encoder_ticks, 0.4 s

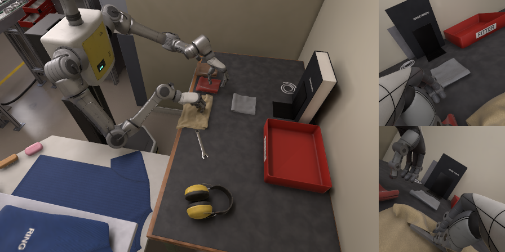R joints 24 17 -39 112 -15 -68 51, 664 -69 949, 46 12 -88, 88 4 47, 0, tips 17 45 135, 25 53 135, 7 53 136, -11 51 131. L joints 50 30 -39 100 35 -83 56, 726 86 997, -2 -21 -98, -100 7 1, 50, tips 13 -18 134, 25 -83 135, 6 -83 135, -11 -85 131. Torso joints 754. Base. Camera 761 -887 1820, -12 61 -78, 98 19 -1
2323,2237,1610,3318,1880,1270,2627,0,17,45,135,25,53,135,7,53,136,-11,51,131,2619,2388,1608,3185,2450,1108,2686,50,13,-18,134,25,-83,135,6,-83,135,-11,-85,131,754,0,0,2048

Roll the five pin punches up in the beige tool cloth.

2320,2238,1610,3333,1882,1257,2623,0,19,61,129,23,45,132,6,49,133,-11,54,131,2618,2388,1609,3188,2450,1107,2687,50,13,-17,134,25,-83,135,6,-83,135,-11,-85,131,754,0,0,2048
